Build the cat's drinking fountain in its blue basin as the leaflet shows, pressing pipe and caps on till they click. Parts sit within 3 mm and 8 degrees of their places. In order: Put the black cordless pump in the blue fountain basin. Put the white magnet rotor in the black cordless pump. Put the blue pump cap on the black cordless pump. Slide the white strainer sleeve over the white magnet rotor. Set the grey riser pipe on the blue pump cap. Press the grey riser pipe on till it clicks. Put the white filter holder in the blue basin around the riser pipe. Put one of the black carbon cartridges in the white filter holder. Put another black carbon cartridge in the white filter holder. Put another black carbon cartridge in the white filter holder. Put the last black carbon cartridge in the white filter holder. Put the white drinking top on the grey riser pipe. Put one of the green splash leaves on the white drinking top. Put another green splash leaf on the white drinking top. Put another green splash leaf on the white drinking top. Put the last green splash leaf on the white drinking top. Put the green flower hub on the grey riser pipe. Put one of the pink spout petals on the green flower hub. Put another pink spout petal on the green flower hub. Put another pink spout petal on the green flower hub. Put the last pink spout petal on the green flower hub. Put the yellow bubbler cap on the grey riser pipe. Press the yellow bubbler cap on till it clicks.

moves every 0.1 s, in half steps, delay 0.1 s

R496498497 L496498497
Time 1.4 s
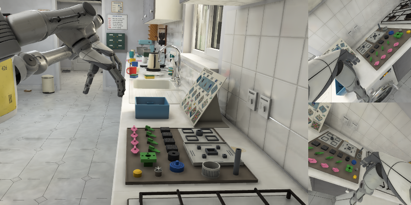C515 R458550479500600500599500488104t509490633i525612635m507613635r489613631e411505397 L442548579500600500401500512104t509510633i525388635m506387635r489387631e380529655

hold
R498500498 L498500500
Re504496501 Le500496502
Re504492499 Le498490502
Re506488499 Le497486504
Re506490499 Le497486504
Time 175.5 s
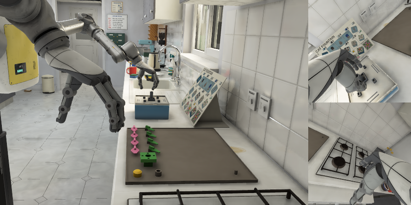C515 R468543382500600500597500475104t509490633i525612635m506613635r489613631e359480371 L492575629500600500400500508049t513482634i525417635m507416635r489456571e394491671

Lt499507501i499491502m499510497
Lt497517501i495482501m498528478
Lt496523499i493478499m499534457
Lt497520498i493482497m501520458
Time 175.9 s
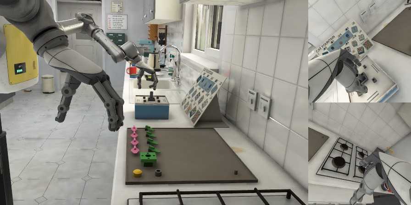C515 R468543382500600500597500475104t509490633i525612635m506613635r489613631e359480371 L491575629500600500400500508060t510499635i520397637m505446610r489456571e394491671

Lm501506472
Lm501501488
Lm501501494
hold
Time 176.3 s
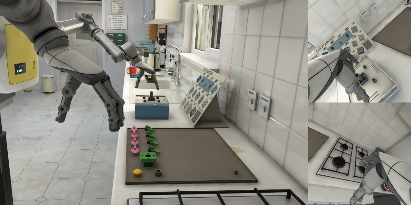C515 R468543382500600500597500475104t509490633i525612635m506613635r489613631e359480371 L491575629500600500400500508073t509510633i516388634m507453581r489456571e394491671

hold
hold
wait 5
L499506480500492500500t501494501i500507501
L499514453500482500500t502491501i500510501
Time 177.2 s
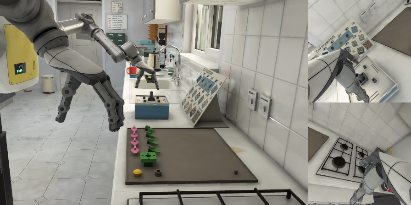C515 R468543382500600500597500475104t509490633i525612635m506613635r489613631e359480371 L492576628500600500400500506070t509508633i516390635m507453580r489456571e395492671

L501524423500470500500t502489501i500512501
L504530404500460500500t502490500i500510500
L504534389500454500500t502490500i500510500
L503536383502452500500t502490500i500510500e617578444
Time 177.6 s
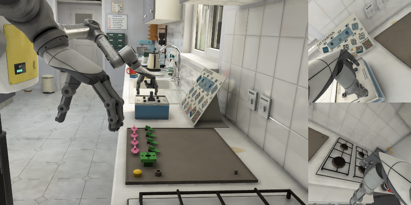C515 R468543382500600500597500475104t509490633i525612635m506613635r489613631e359480371 L492582609500600499402500479049t511494634i516406636m507453580r489456571e410504667

L503536379502450500500t502490500i500510500e624576425
L503536379502450500500t502490500i500511500
L501536379502450500500t502491500i500511500
L501536383502450500500t502492500i500511500
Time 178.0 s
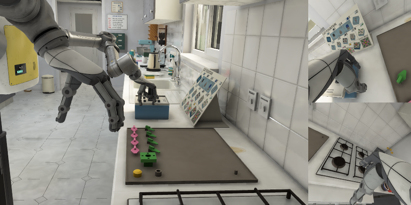C515 R468543382500600500597500475104t509490633i525612635m506613635r489613631e359480371 L494590584500600499417500445029t513482634i516420636m507453580r489456571e434520649

L501542393502452500500t501493500e587572377
L501548409502460500500t501492500i500506500e565562386
L500548441502476500500t500498500i500502500
L498542473t500492498i501513497m500500499r500500499
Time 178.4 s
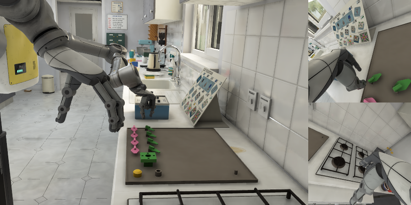C515 R468543382500600500597500475104t509490633i525612635m506613635r489613631e359480371 L495600565500600500436500423017t515473634i517428636m507453580r489456571e448534627

L497524495t500499500i500502500m499500500r500500501
Lt500497500
L498500502t500496499i500502499r499500500
Lt501482495i502518494m500500497r500500497
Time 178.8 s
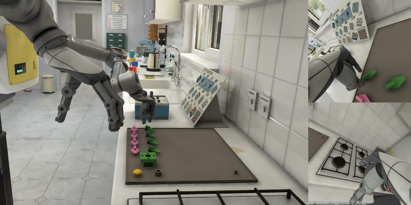C515 R468542382500600500597500475104t509490633i525612635m506613635r489613631e358480371 L494603564500600500436500423010t515469634i517432635m506453580r489456572e448536626

Lt500500501i499499501m501500500r500500499
L500508500t499502502i499496502m500500501r500500501
L500518500t499504503i499496503m500500502
L498524502t500497501i500503501r500500501
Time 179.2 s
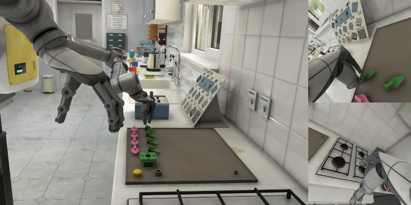C515 R468543382500600500597500475104t509490633i525612635m506613635r489613631e359480371 L495605563500600500436500423005t516466634i517436635m507453580r489456571e448537625

L497522504t501495500i501504500
L497514504t501494500i501506500
L498508502498500500500t501494500i500501500
Lt501495500
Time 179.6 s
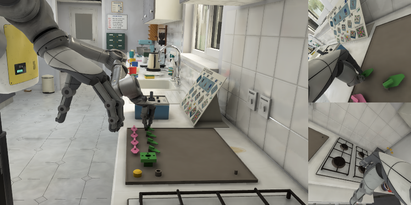C515 R468543382500600500597500475104t509490633i525612635m506613635r489613631e359480371 L495609564500600500436500423000t517460635i517438637m507453580r489457571e447539625

L498502502t500495498i501509497m500500499r500500499
Lt501491496i503516495m500500496r500500497
Lt501487495i504520493
Lt501486495i503518493m500500497r500500497
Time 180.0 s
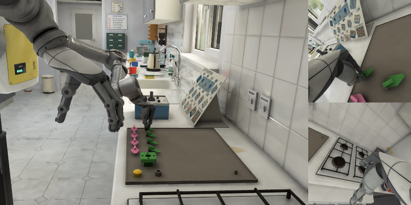C515 R468543382500600500597500475104t509490633i525612635m506613635r489613631e359480371 L495609564500600500436500423000t517459634i519440636m507453577r489456569e447540625

Lt501486495m500500497r500500497
Lt501485495m500500497r500500497
Lt501485495m500500497r500500497
L496500499t501485495m500500497r500499497
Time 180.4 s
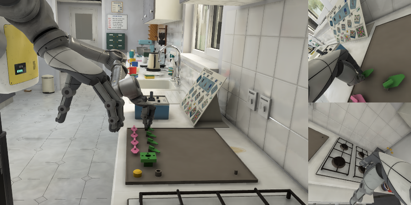C515 R468543382500600500597500475104t509490633i525612635m506613635r489613631e359480371 L495609564500600500436500423000t517459634i517441636m507453573r489456565e447540625

Lt501485495m500500497r500499497
Lt501485495m500500497r500499497
L496494499t501485495m500500497
L496488499t501485495m500499497r500499498
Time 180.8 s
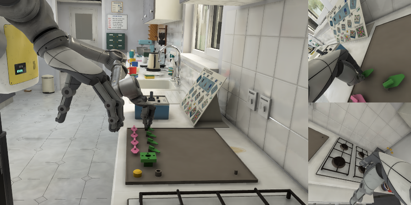C515 R468543382500600500597500475104t509490633i525612635m506613635r489613631e359480371 L495609564500600500436500423000t517459634i517440636m507452570r489455561e447539625

L498478500t501486495r500498499e506484499
L498468502t501485495
L497456506t501485495i503517494
L502448516500500502500t501485495
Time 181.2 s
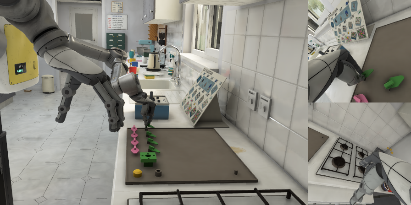C515 R468543382500600500597500475104t509490633i525612635m506613635r489613631e358479371 L495603564500600500436500423000t517459634i517441636m507451568r489453560e448536626

L511442546501500506500t501485495i503516494
L521440580501500508500t501485494e482442554
L528446601501500510500t501485494e473440563
L530452612501500510500t501485495e467442562
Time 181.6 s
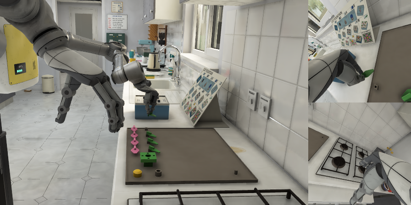C515 R468543382500600500597500475104t509490633i525612635m506613635r489613631e359479371 L499591578495600500436497423000t517460634i518441636m507451568r489453560e444525636

L531460618501500510500t501485495
L531464618501500510500t501485495
L531468618501500510500t502484495
L531472618501502510500t502484495
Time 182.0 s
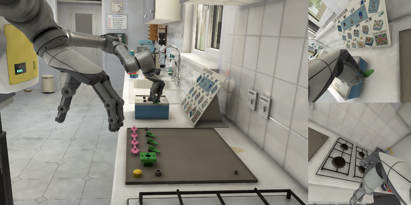C515 R468543382500600500597500475104t509490633i525612635m506613635r489613631e358479371 L505584603487599500436492424000t517460634i518441636m507451568r489453560e436516648

L530482613501502510500t502485495e472472528
L527492603501500508500t502485495e481478517
L518508571t502485495
L509522538t502485495
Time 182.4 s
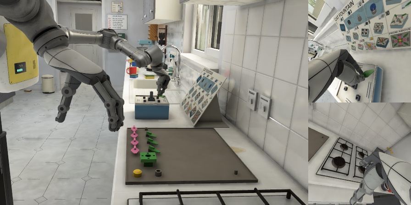C515 R468543382500600500597500475104t509490633i525612635m506613635r489613631e359479371 L511582624480598500436487424000t517460634i518441636m507451568r489453560e431511653

L500520514t502485494
Lt502485494
hold
hold
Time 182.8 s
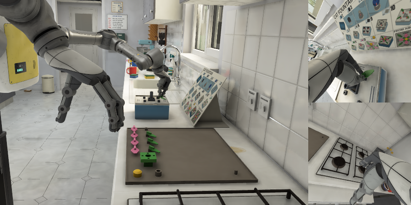C515 R468543382500600500597500475104t509490633i525612635m506613635r489613631e359479371 L511585625481598501436488424000t517460634i518441636m507451568r489453560e430512653

L498498498510492499500
L498500498518486499500
L498504498514488498500
L498510498
